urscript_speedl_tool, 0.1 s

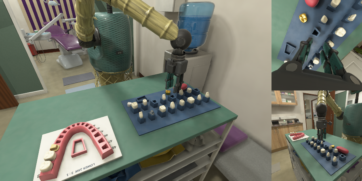R 189 355 591, 0 100 0, 63 0 -78, 37. Base. Camera 478, -1 54 84, 100 2 0

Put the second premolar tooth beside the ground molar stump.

speedl(in_tool([0.237, 0.024, 0.001, 0.03, -0.02, 0.42]), a=5)
rq_move(171)
set_base([0.000, 0.000, 0.00])
